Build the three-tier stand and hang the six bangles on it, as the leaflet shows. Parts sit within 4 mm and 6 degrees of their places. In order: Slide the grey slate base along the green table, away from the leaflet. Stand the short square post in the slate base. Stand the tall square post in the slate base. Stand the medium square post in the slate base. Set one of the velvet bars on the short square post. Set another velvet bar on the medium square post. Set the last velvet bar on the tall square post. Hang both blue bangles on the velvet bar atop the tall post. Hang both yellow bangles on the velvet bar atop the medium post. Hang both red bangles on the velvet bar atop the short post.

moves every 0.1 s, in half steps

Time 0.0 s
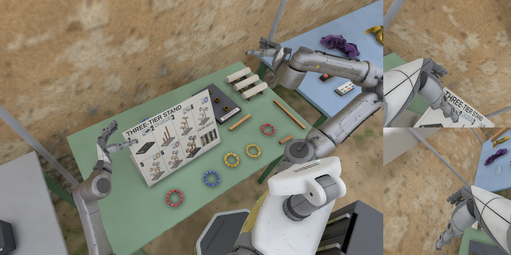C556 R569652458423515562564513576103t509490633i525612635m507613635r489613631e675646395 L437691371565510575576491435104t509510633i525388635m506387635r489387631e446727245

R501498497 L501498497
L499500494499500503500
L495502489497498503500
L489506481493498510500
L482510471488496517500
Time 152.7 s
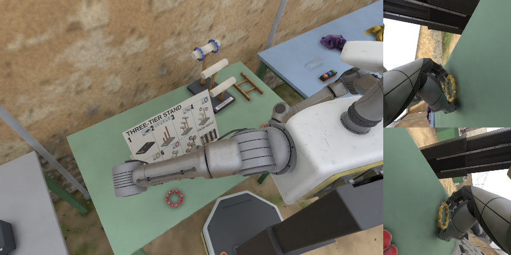C556 R583754389431572488507490401067t512509634i524595635m507589635r489589632e684673433 L554754375540571558413510548067t512490634i524405635m506409635r489412631e453676318

Rt501519499i500488500m500496500 Lt501482498i500512499
Rt501518499m500497500 L502502499t501482498i500514499m500503499r500501500
R501498497t501517499i500485500m500496500r500498500 L502496499t501483498i500515499m500503500r500502500
R501486497500500500500t501517498 L502484499t500484498i500514500
R500472500t500515498i500487499 L502468499501502502500t500487499i500513500r500502500
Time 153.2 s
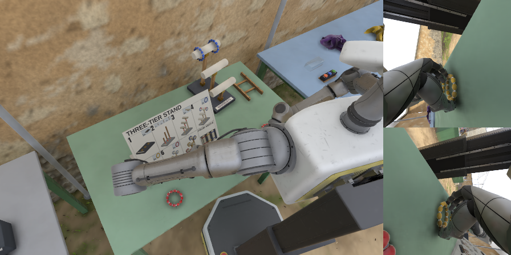C556 R583753389431572488507490401061t512512634i525595636m506585635r489586632e684672433 L554753375540571558413509548062t512487634i525404635m506414635r489413631e453675319

R500456509496502502500t500513499i499488500m500500499 L500446504503504501500t500489499i499512500m500499500
R499444516492506502500t500510499i499489500m500501500 L497428512505506502500t500491499i499511500
R497438532486510502500t500507499i499490500m500502500 L496414520511510504500t500492499i499510500m500498500
R495436546479514503500t500506500i499491500m500502501 L494406529515514504500t500493500
R495440555475518503500t500506500 L492404539518518505500t500492500
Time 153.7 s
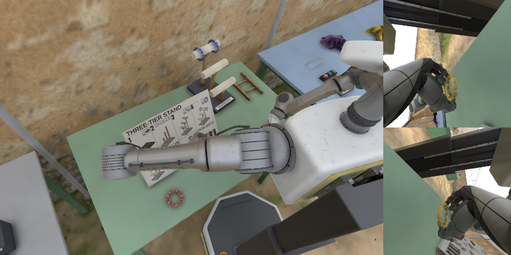C556 R582739396430570486500480402062t512511634i525595635m506586635r489585632e689666434 L552733380542568561416503555064t512488634i526405635m506412635r489415631e447659327

R493448561473520504500t500507500i499491500 L489406543520522506500t500491500i499511500
R490454564473520504500t501510500i499491500 L486408546523524507500t501488499
R489456562471520505500t501512499i499490500m500499500 L484412547526524508500t501487499i498511500m500501500
R491458561473522504500t501512499 L482418548526524508500t501486499i498512500
R492460563472522502500t501512499i499489500 L482422548526526508500t501487499
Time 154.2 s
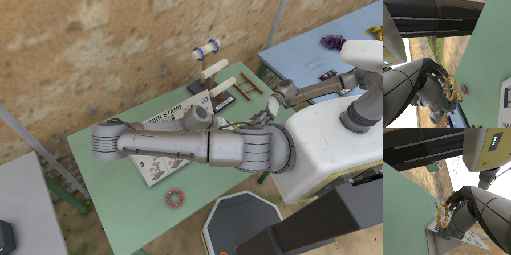C556 R579726413425564482484456412062t512512634i525595635m506586635r489585632e694666432 L548709393551558564430484570063t512488634i525405635m506413635r489415631e443641334

R492462563472520502500t501511499i499490500 L482426550528526507500t501488499i499512500
R491464561473520504500t501510500 L481430549528526507500e499460516
R491464561473522504500t501509500i499491500e499504498 L478434548528524509500
R492466559473522504500 L478436548527524510500t501489499i499511500
R492466559473520504500i499490500 L479440545526524508500
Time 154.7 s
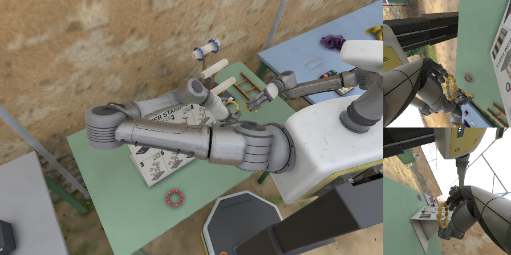C556 R577715430420557480470435431062t512511634i525595635m506585635r489585632e694666432 L543690406562546563451461578063t512488634i525405635m506413635r489415631e443630337

R492470559472520502500 L477444546526524508500
R493470561472522502500t502510499 L475446547528526507500t501490500i499510500
R492474559473522504500t502511499 L475450545526526508500m500499500
R492476559473520504500 L476454544526524508500i499511500
R492478559472520502500 L476458544528524507500t501489499
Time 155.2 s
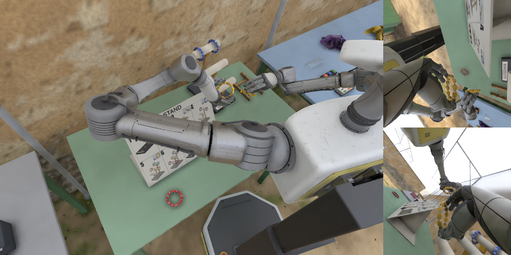C556 R574708447416550481461419457062t512511634i525595635m506585635r489585632e693669431 L536676418574537556473439575064t512488634i525405635m506412635r489415631e444626342

R492478559472522502500 L475462545528524509500t501487499i499512500m500501500
R492480559473522504500t502509500i499491500 L474466543527524510500t502486499i499513500
R490482560473522504500 L475472542526524508500t502487499
R490484560472522502500t502508500m500501500e485508505 L475476542526524508500t501487499
R488488561472522502500t502509500 L474482543527524510500t501488499i499512500
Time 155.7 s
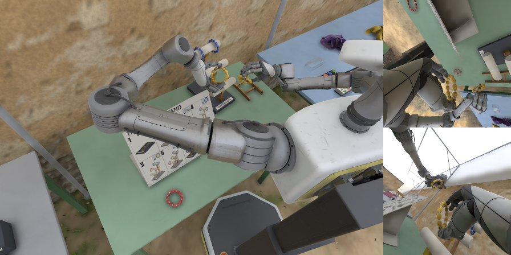C556 R571703464412544485457410488063t512511634i525595635m506586635r489585632e690671431 L529667430584530546495421561063t512488634i525405635m506413635r489415631e445626348

R489490562474520501500t502510500 L475488542527524510500
R491492561474520501500t503511500i499490500m500499500 L475494542528524507500
R492492563472522502500t503512499i499489500 L475498542528524507500
R489496562472522502500t503512499 L475506542527524510500
R488498565472522502500t503512499 L477514541527524510500
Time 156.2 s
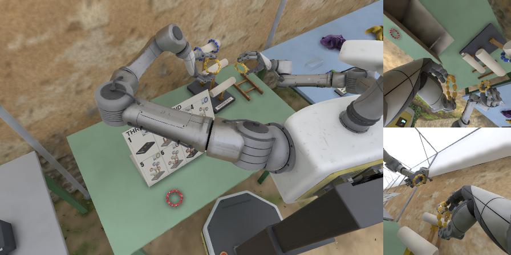C556 R568701482409539490460411519062t512512634i525595635m506585635r489585632e686674432 L522666442591527532514409539063t512488634i525405635m506413635r489415631e448628355

R484504565472522502500t503511500i499490500 L477522541526522508500t501489499
R479508565474522501500t503510500 L477528541526524508500e514516535
R473514556477520502500t503509500i499491500 L477534541527524510500e515520533
R469518547480516500500t503509500 L479542541527524510500e516530530
R466522531487512500500t503509500i499490500 L481552540526522508500e519534535
